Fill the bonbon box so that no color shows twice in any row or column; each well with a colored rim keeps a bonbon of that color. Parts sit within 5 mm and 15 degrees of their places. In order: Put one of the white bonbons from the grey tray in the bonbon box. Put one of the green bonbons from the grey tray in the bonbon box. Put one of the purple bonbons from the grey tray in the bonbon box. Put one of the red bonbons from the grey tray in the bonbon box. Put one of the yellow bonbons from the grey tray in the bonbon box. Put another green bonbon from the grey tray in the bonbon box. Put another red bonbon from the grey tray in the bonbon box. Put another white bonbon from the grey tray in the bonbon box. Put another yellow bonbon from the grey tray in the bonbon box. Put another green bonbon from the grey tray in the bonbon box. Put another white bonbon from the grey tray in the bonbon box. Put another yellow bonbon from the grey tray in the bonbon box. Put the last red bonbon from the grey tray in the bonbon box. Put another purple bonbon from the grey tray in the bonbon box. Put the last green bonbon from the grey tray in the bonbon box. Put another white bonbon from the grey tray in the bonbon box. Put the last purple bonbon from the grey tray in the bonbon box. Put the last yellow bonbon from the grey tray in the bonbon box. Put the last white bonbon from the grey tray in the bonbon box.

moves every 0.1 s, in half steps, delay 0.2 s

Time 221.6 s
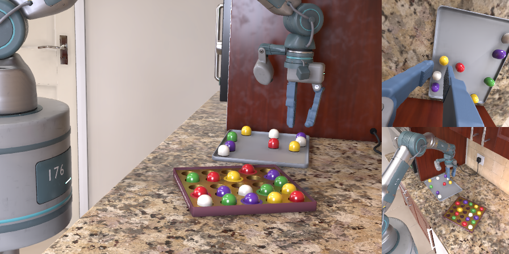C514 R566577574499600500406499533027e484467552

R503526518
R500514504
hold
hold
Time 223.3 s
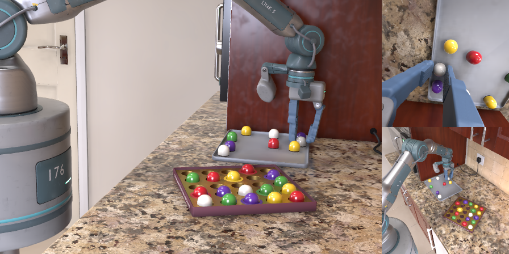C514 R570590582500600500406500533027e489479558

hold
hold
hold
R498496500
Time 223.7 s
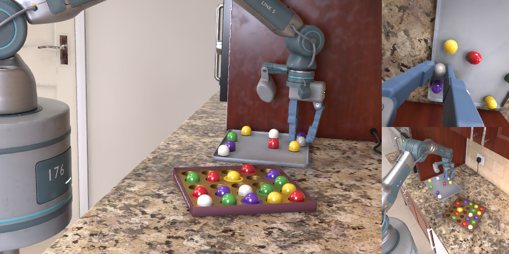C514 R569589582500600500406499533025e489479558

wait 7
R496496496
hold
R496496498
hold
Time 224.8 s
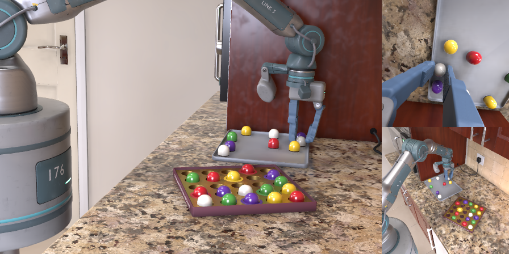C514 R569589581500600500406500533024e489479558

hold
R496478498
R496460496
R489442483500502500500
R479440464500504500500
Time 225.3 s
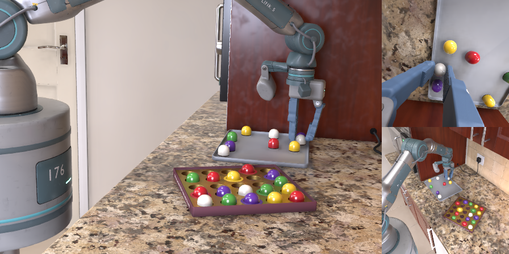C514 R569587582500600500406500533024e488478558

R467450437500508500500
R454470414500510500500
R449486404500510500500
R447492402500510500500
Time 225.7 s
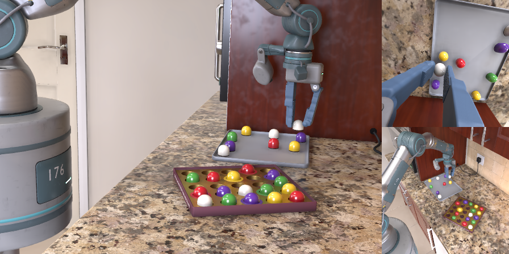C514 R564577572500600500407500537024e484467554

R447496402498510502500
R449496404498510502500
R449498404500508500500
R449498404500508500500
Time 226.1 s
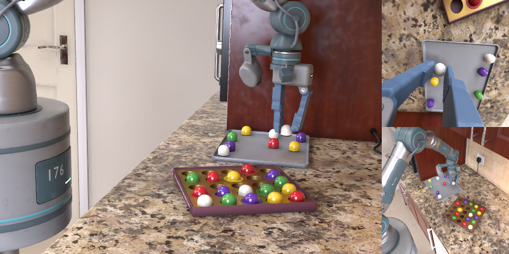C514 R554576551500600500410500544024e478455543

R447496402498510500500
R449496404498510502500
R449500404500510502500
R451506408500510500500
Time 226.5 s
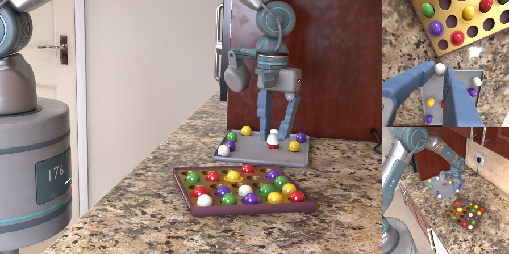C514 R543576531501600500413500550024e472448533

R456512418498508500500
R465518435498506500500
R479524460
R489526483
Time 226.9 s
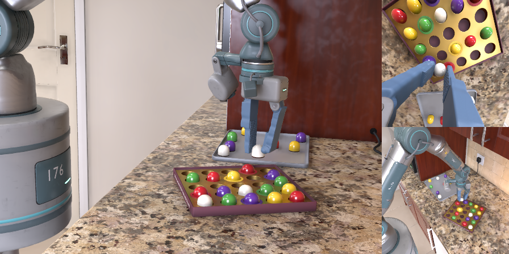C514 R533578513500600501417500555024e468444523

R496516496
R496506500
hold
hold
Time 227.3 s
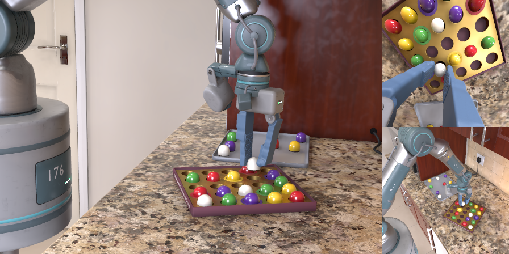C514 R531583509500600500417500556024e469446520

R498496500500502500500
hold
R500500502
R502508502
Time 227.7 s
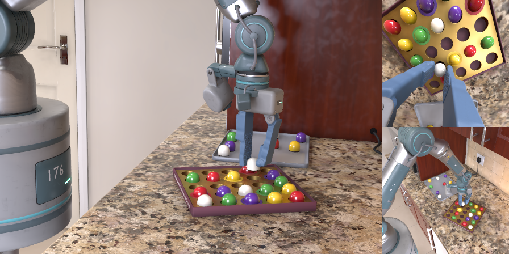C514 R531583509500600500418500557024e469446520

R502514502
R500516500
R498516500
R496514500
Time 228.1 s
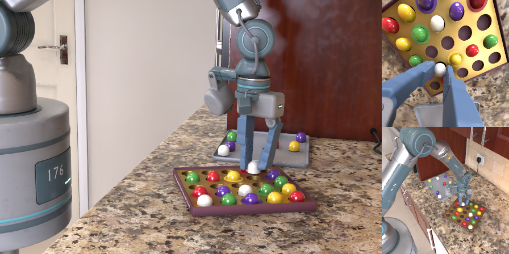C514 R532585509500600500418500557024e471447520

R498510500
R498504500
R498500500500500500505
hold
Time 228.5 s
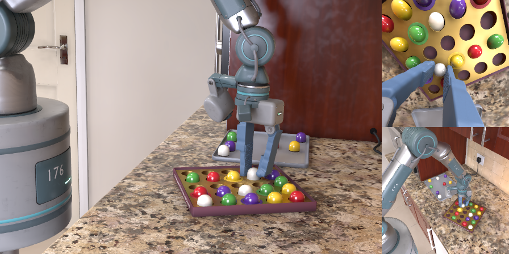C514 R532588509500600500418500557024e472449520

hold
hold
hold
hold
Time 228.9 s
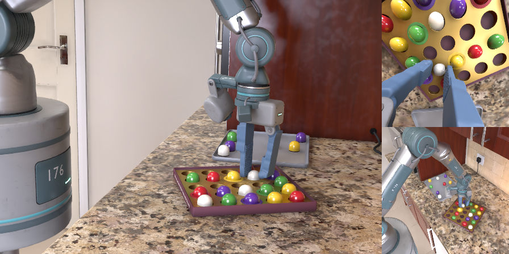C514 R532588509500600500418500557029e473450519

hold
hold
R500498502
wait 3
R496480500
R496462502500504500500
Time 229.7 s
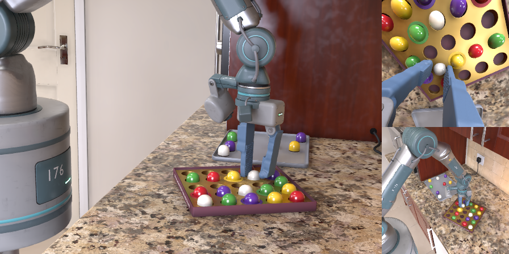C514 R532589509500600500418500557029e473450520

R495452508500518500500
R495456516500532500500
R496464528500538500500
R493474538500538500500
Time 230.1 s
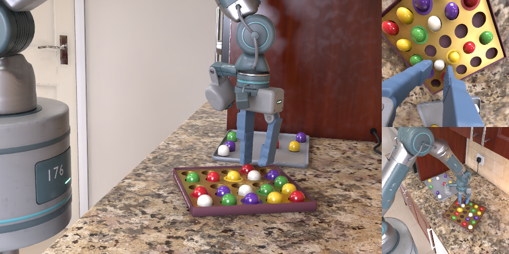C514 R532581510500600500423500564029e469446520

R491482543500538500500
R488488545500538500500
R490492545500538500500
R490494545500538500500
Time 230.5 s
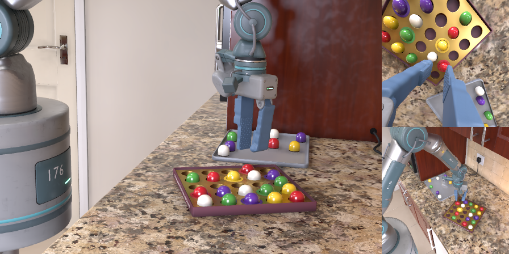C514 R530577519500600500444500583029e466442525

R490496545500538500500
R490496545500538500500
R490498545500538500500
R490500545500538500500
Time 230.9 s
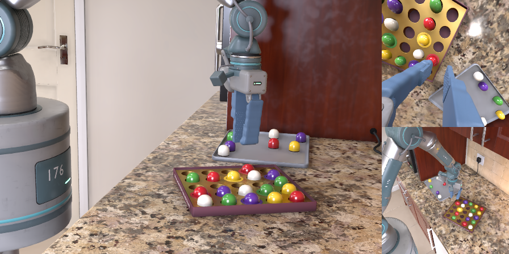C514 R529576529500600500470500595029e465441530

R490502545500538500500
R489504543502538500500
R489510543502538500500
R491516539500536500500
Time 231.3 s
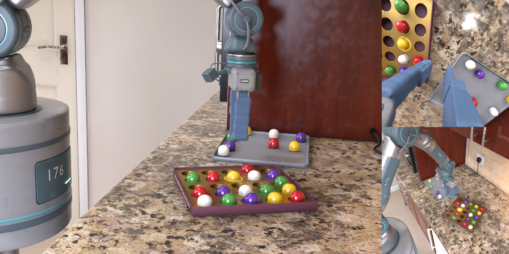C514 R528577539500600499498501600029e464441535

R494522528500526500500
R495526516500514498500
R496516504
R496504500
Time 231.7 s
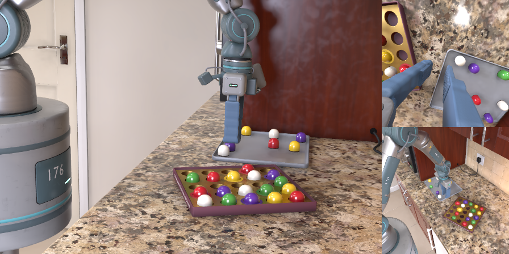C514 R527581546500600500520500598029e466442539

hold
hold
R500512498
R500526498
R500532500
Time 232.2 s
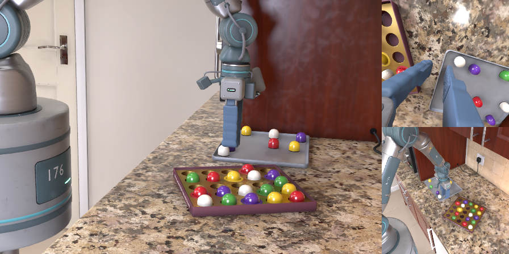C514 R526583546500600500521500598029e467443540

R500528500
R496518500
R496508498
R496502496
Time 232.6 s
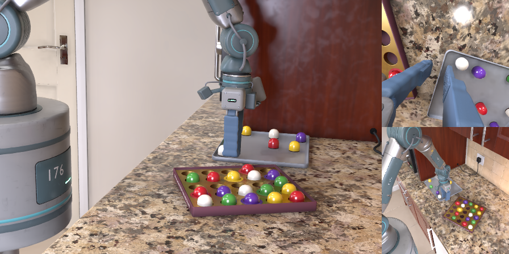C514 R527589547500600500521500598029e471447540

R494500494
R493498491
R493496487
R493496485
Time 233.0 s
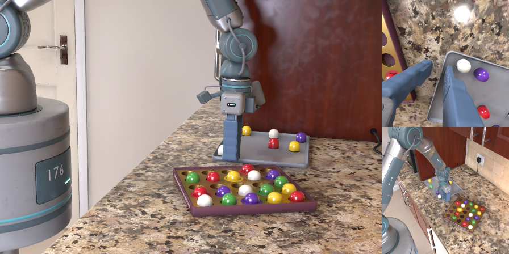C514 R526591546500600500521500598029e471448540

R491498485
R489498485
R487498483
R489498483
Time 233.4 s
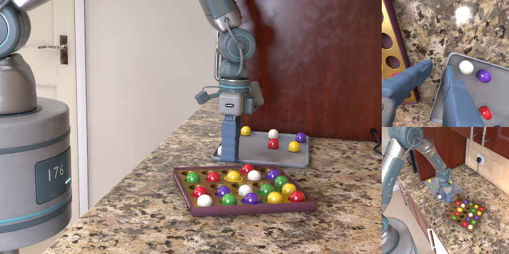C514 R525591543500600500521500598029e471447538

R491496483
R493496485
R493496489
R494498494
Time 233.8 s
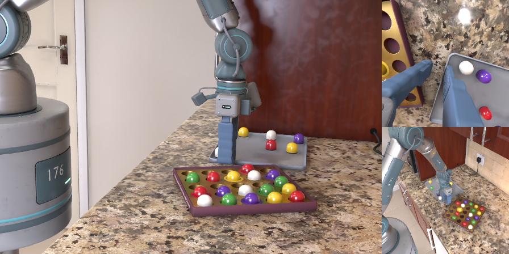C514 R523591540500600500521500598029e470446537

R494498496
R496496500
R498494502
hold
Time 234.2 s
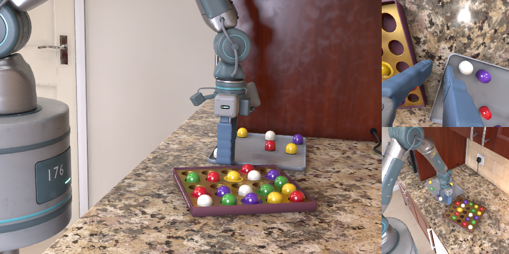C514 R523590539501600500521500598029e470446536

hold
R498498500
hold
R498494500
R498478500
R500460502
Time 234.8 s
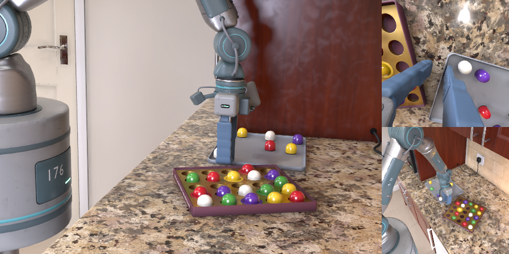C514 R523590539500600500521500598029e470446537

R513444511500504500500
R534438523500508500500
R561450539500510500500
R582470552500512500497
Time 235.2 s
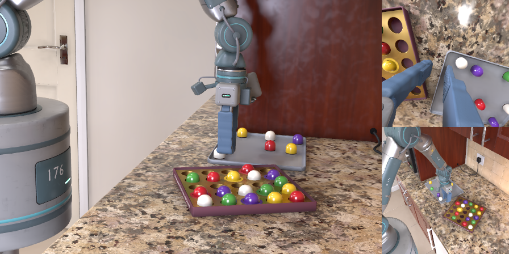C514 R525581541500600500523500597029e465442538

R592488561500514502500
R591496563502514500500
R590500561502512498500
R588502559500512498500
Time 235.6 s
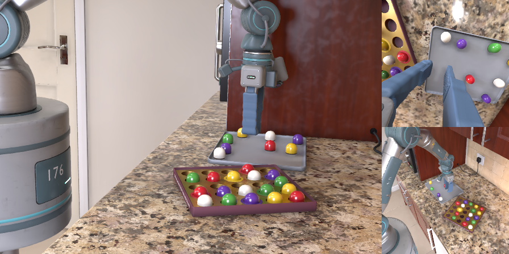C514 R541576551499600499531501595029e471447542

R578510552500510498500
R563518543502508498500
R538526525502506498500
R517528509
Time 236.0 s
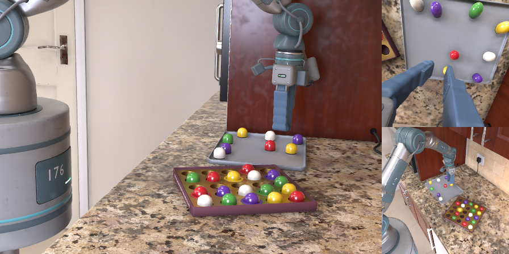C514 R560577563499600499539501592026e481461548

R502516502
R498502500
hold
hold
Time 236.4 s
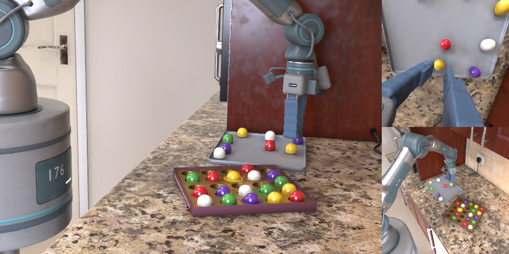C514 R565583567499600500541500591026e485468550

hold
R496498498
R496504496
R496516494
R494524494
